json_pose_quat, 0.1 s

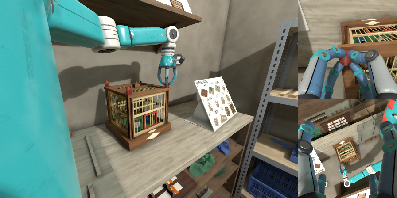R 369 -202 435, -15 62 -77, -39 68 62, 126, tips 0 -73 123, 72 0 123, 0 72 123, -72 0 123. L 539 506 267, 0 -1 -100, -71 -71 1, 14, tips 0 10 122, 14 0 122, 0 -17 122, -13 0 121. Base. Head 55 16. Camera 130 77 353, 55 79 -28, 82 -57 0
{"right": {"position": [0.369, -0.202, 0.435], "rotation": [0.003, 0.215, -0.916, -0.339], "gripper": 0.126, "thumb": [0.000, -0.073, 0.123], "index": [0.072, 0.000, 0.123], "middle": [0.000, 0.072, 0.123], "ring": [-0.072, 0.000, 0.123]}, "left": {"position": [0.539, 0.506, 0.267], "rotation": [0.006, 0.924, -0.382, 0.002], "gripper": 0.014, "thumb": [0.000, 0.010, 0.122], "index": [0.014, 0.000, 0.122], "middle": [0.000, -0.017, 0.122], "ring": [-0.013, 0.000, 0.121]}, "base": [0.000, 0.000, 0.000], "head": [0.960, 0.281]}

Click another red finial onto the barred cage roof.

{"right": {"position": [0.368, -0.203, 0.435]}, "left": {"position": [0.539, 0.506, 0.268], "gripper": 0.001, "thumb": [0.000, 0.002, 0.116], "index": [0.001, 0.000, 0.114], "middle": [0.000, -0.004, 0.114], "ring": [0.000, 0.000, 0.113]}}
